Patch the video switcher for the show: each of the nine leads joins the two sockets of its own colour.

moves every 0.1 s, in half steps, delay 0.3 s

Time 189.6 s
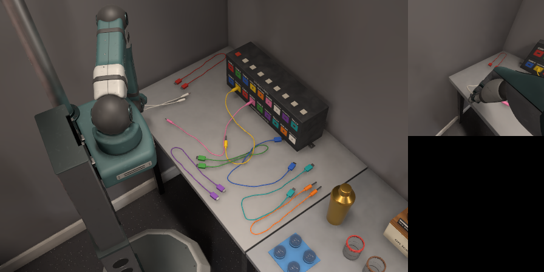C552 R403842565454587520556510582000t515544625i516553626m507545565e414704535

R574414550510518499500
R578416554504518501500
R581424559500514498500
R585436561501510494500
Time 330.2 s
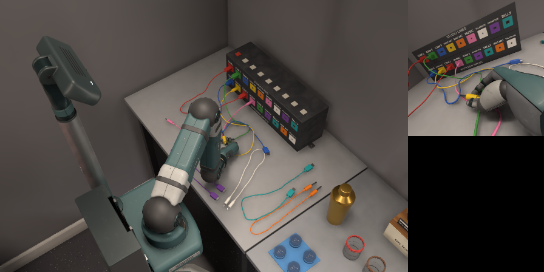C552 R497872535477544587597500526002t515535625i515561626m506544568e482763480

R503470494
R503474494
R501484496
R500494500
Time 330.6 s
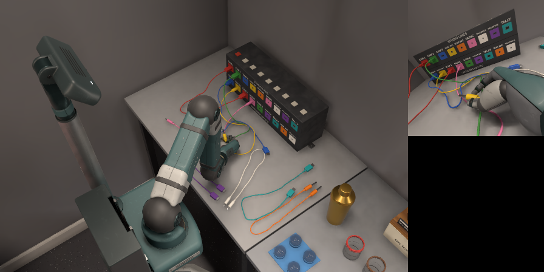C552 R498866534477544587597500525002t515535625i515561626m506544568e481758477

hold
hold
hold
R500496500t501506498
R500480502i501494498
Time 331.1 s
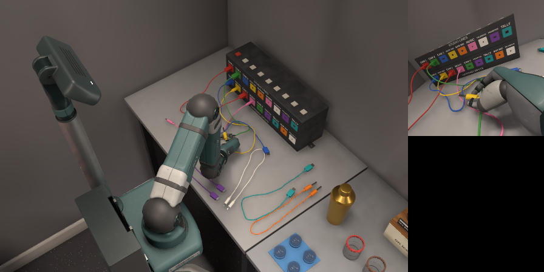C552 R498864534477544587597500525002t515535625i515561626m506544568e481756476

R496460512501500504500
R488444545506502519500m500500499
R484436579510504536500
R487442581511512552500t501507498
R500454564514520564500t501508498i501493498m500500499
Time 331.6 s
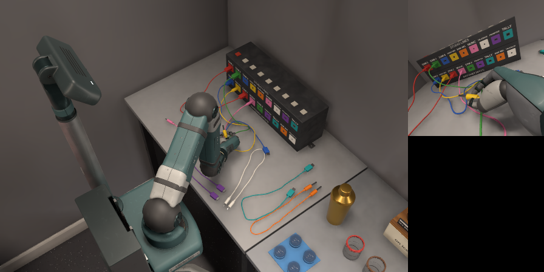C552 R498858536476543587597503525002t515535624i515561626m506544568e478749474

R512466544515530574500t501509498i501492498m500501498
R520476529514538582500t501510497i501491497m500500497
R525480523511544584500t501511497i502490497m500500497
R525480521511546584500t501511497i502488497m500500498
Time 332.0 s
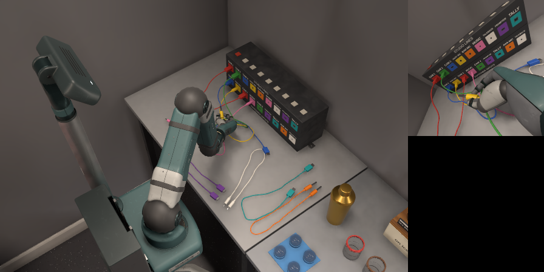C552 R496846552473523594590540517002t515535624i515561626m506544567e472742471

R523478523512550582500m500501498
R525480525510550578500
R542490536506544559500t502511497i502488496
R559502544503534541500
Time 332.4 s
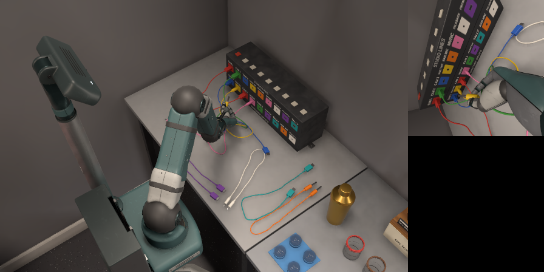C552 R501842557493505600558581500001t515536624i516561626m506544564e471738468

R559510542501520520500t501510497i501489496
R546510530501510506500t502511496i501488496
R526506516t502512496
Rt502510497i502489497
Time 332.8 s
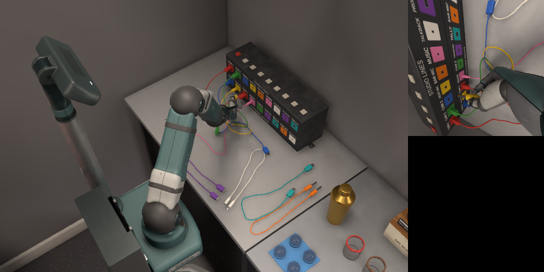C552 R512840566526503597513599493001t514536625i516561626m506545563e473740469

Rt501507498i501492498
R500500498t501506499i501493498m500499502
R502500500m500499503
R507500505496500501500
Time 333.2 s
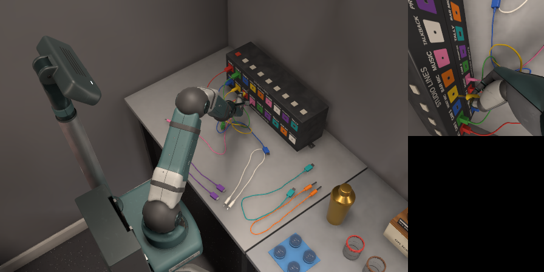C552 R517841569528503596512599493001t514537624i516561626m506545563e474742470

R513498508489502505500m500500502
R515498508
R513498510496502501500
R509500507
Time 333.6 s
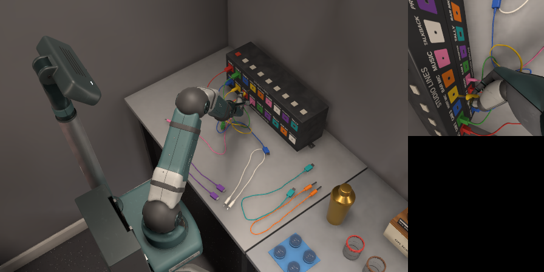C552 R518841569528506596512599491001t514536625i515562626m506544565e475742470

R507500505
R506500503
R504500502
R502498502
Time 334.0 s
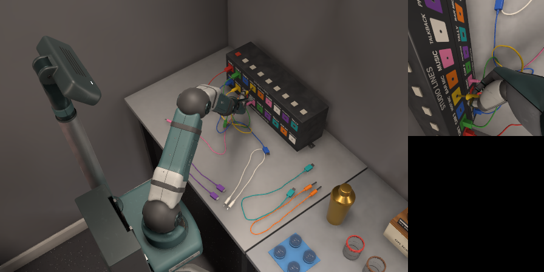C552 R521841571529509595510599488001t514536625i515562626m507544566e475743471

hold
hold
hold
R499500506
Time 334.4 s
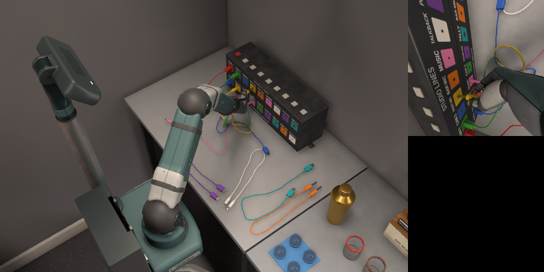C552 R521841572529509595510599487001t514536625i515562626m507544566e476744471

R497498510t501508498i501491498
R501500510
R507500509t502508497m500500499
Rt502509497i502490497
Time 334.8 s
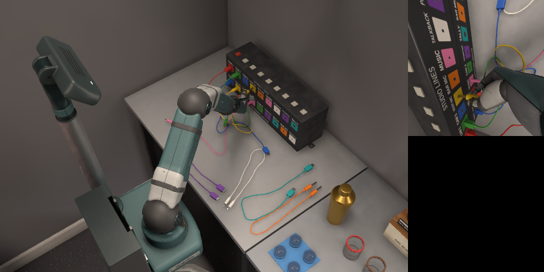C552 R521841573529509595510599488001t514536625i515562626m507544566e475744471

hold
hold
R504498502i501489497
R507498507m500501499
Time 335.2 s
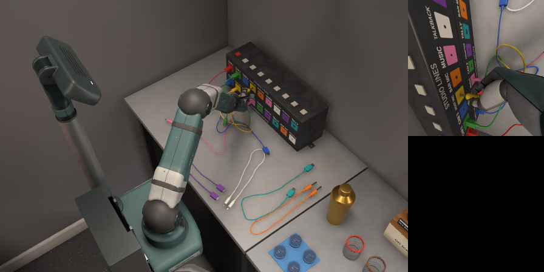C552 R522841574529509595510599488001t514537625i516562626m507544565e476745472

R509498507t501511497i501488496
R509500507t502512497i502486496m500501498
Rt503514496i503485495
R505498505500500500500t503516495i503483495
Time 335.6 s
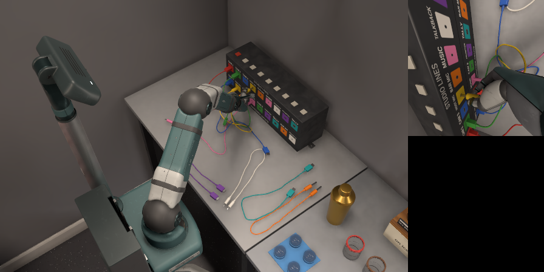C552 R522841574529509595510599487001t514537624i515562626m507545565e476746472

R504498502t503517494i503481494
Rt503519493i503480493
hold
Rt504524490i505474489
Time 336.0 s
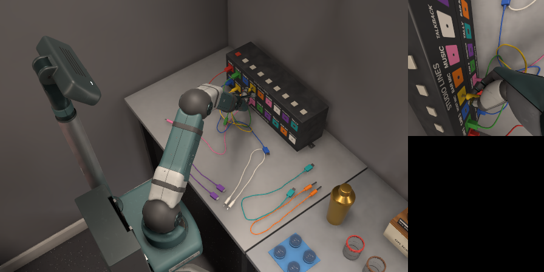C552 R523841575530510595510599487001t514537625i516561626m507545563e476746472

R505498505t504527488i505471487
R509498507
R511496509
R511496509502502500500t505527488
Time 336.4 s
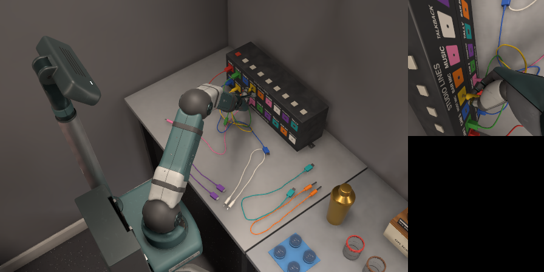C552 R523841575530510595510599487001t514538625i515561626m507545563e476746472

R513496512
R515494512
R519494512
R520494515
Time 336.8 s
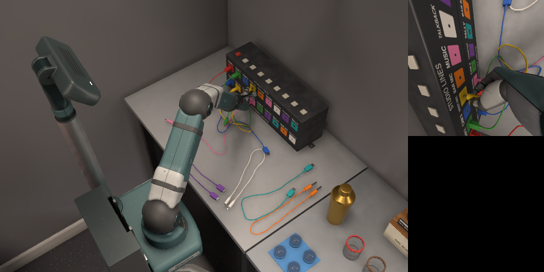C552 R524841575530510595510599487000t512538624i515561626m507545563e477747473

R522492517
R518494514
R513494510
R511494507502500500500
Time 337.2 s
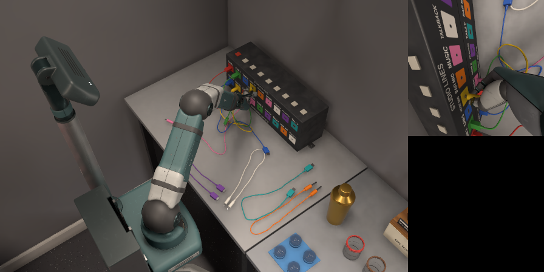C552 R526841576531510595509599486000t512538624i515561626m507545563e478748473

R509494509
hold
R507496507t507535482i508463480
R504502501t509543474i510455472
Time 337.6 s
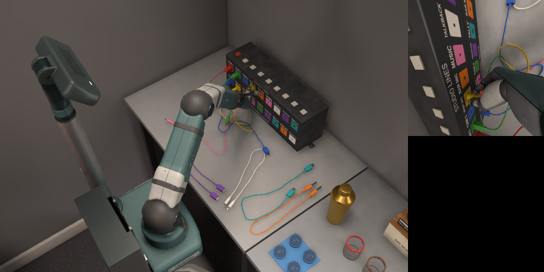C552 R527840577531511595509599486000t512539624i515562626m507545563e478748473

R501504496500500500500t508541476i509457474
R501504496t506526487i506471486m500498503
Rt503502498i501494497m500497506
Rt502490500i500506499m500499510
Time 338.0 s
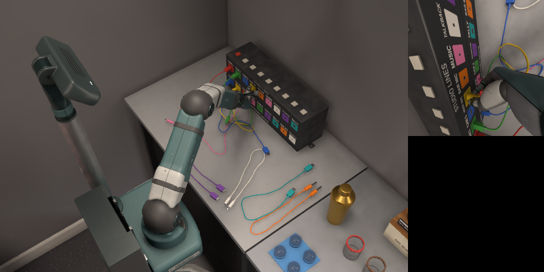C552 R527841577531510595509599487000t513538624i515561626m507545563e478748473

Rt502489500i499508500
Rt502489500i499508500
Rt501495500i500503500m499500502
Rt500499500
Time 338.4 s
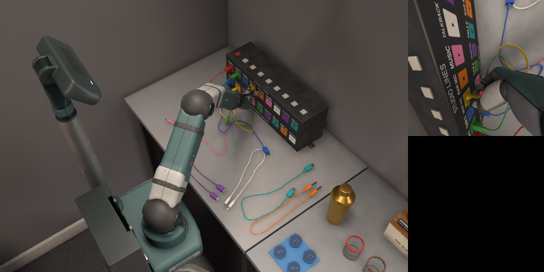C552 R527841577531510594509599486005t514533624i516562625m507543571e478748473

R493498491t500502500i500499500
R476492467500498500500
R457480446500496498500
R436468435499490496500
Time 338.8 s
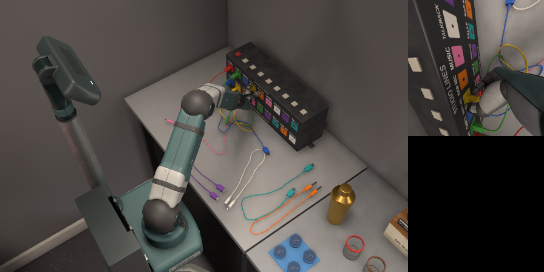C552 R527841576531510595509599486015t515525624i515567625m506543574e477747473

R431464441494480485500t500494500i500505500
R447470459484462466500
R465476475476448451500t500495500
R474476484471440442500
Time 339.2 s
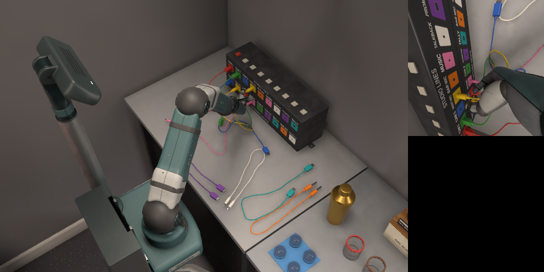C552 R518837567528510596511598486013t515527624i515567625m506543574e474738467

R476476487472436438500
R476476487472436438500
R475478489471434440500
R477482493471434440500
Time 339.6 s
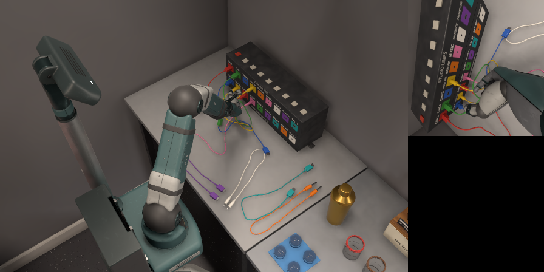C552 R508832560498521598548586482021t515521624i515572625m506543574e470730460

R478490497472432438500
R480500501474432438500
R479508503476432438500
R479510505476430438500
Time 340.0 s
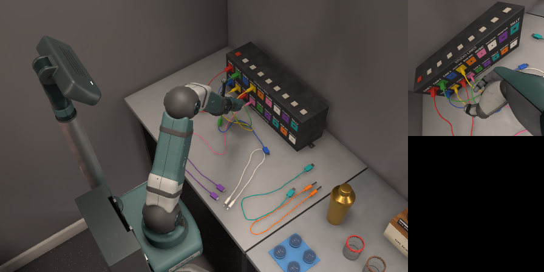C552 R502828557470549582585552500021t515521624i515572625m506543574e468726456

R479512505476428438500
R479512505476428438500
R477514505476428436500
R475514505478426437500
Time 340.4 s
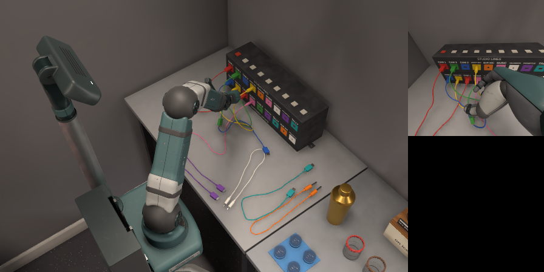C552 R497831556466581547588510546021t515521624i515572625m506543574e467726456

R473516503478426437500
R475522503478426437500
R479536505480424435500
R487562508482426435500
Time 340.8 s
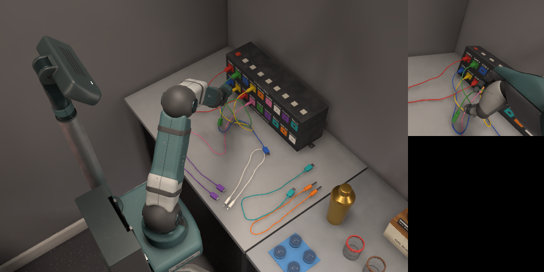C552 R493835556491598519550488586021t515521624i515572625m506543574e465727459

R493580511486432438500
R496574512488446450500
R499554506492464467500
R500524502498484484500
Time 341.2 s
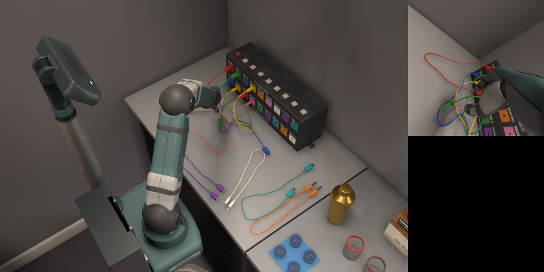C552 R491845557531594511491491599021t515521624i515572625m506543574e465734466

R498506500501496496500
hold
hold
R495510495502486486500t500505500i500496500
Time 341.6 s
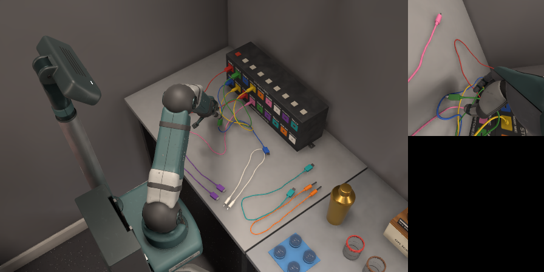C552 R492854558547587516468500595021t515521624i515572625m506543574e465738470

R487520490502472470500
R482530486503462460500t500501500i500498500
R480534483504458454500t500504499i500496499
R486536484504462456500t500499500i499500500
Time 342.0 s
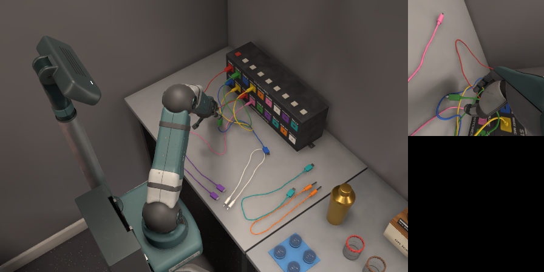C552 R491855558552583520462502592018t515523624i515570625m506543574e464739471

R493536491503470462500t500503500i500497500
R506534501503482476500t500505499i500495499m500500497
R517530508502494488500i501494499
R519524511t500501500i500499500m500501501
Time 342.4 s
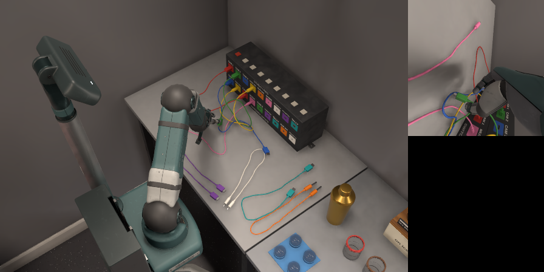C552 R488862555567563539440516578015t515526624i515568625m506543574e463744475

R515516510500502500500t500501500i500498500m500501500
Rt499500501i499499501m500500503
R504502501t500502501m500500502
Rt500502501i500497501
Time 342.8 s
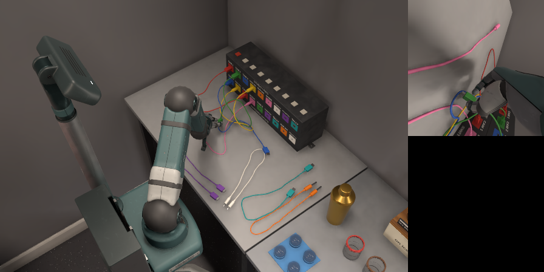C552 R491867557571557543438520576009t515529623i516564625m506543572e465749478

R500500500t500504500i500495500
Rt500505500i501494500
Ri501494500
Rt500499500i500497500
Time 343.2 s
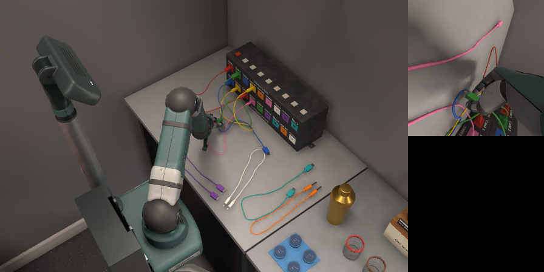C552 R492868558571557542438520576007t515531624i515562626m506543574e465750478

Rt500503499i500495498m500500499
Rt501506498i501493497m500500497
Rt501507498i501495498
Rt501509498i501494498m500500497
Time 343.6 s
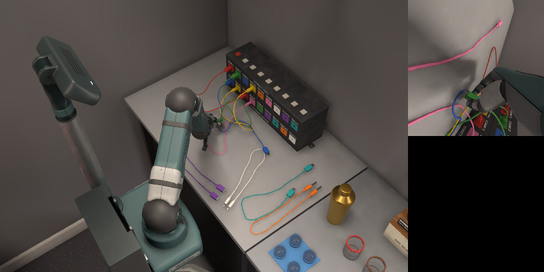C552 R492868558571557542438520576003t515532625i516558626m506544574e465750479

Rm500500497
Rm500500497
Rt500507498m500500497
R500496498
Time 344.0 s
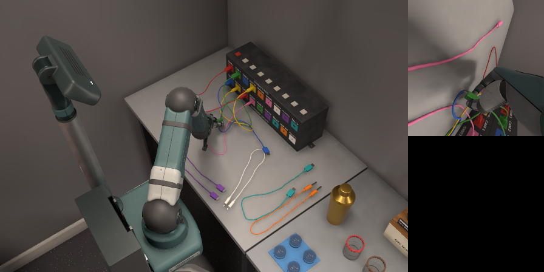C552 R492868558571557542438520576002t515534624i516557625m506544571e465750479

R501484496498500500500i501493498m500500497
R499470490496500501500
R497460479492502503500
R494456467487502504500t501507498m500501498
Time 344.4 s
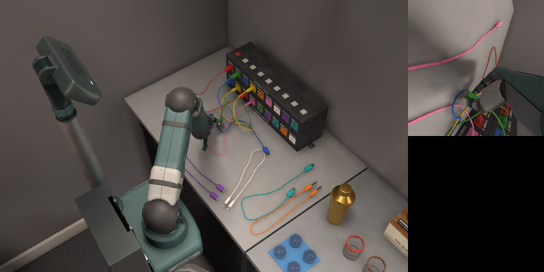C552 R492867557571557542438520576002t515534624i516558625m506544568e465748478

R494466453485504506500
R494482439483506508500
R493492432483506510500
R493494432483506510500
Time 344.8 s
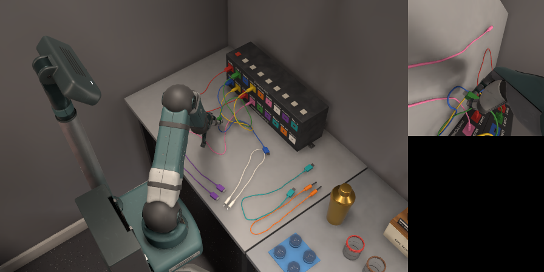C552 R491859550569563536438525575002t515534624i516558626m506545565e464739471

R493494432483506510500
R493494432483508510500
R490496434483506508500
R486500436483506508500
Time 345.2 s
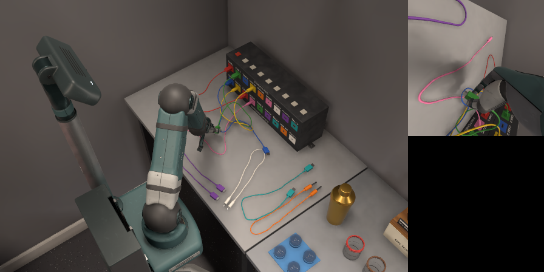C552 R489858535566571525440530574002t515534624i516558626m506545565e463731464

R482510439485504508500
R475518444487502506500
R468526449487500506500
R466530453489498505500
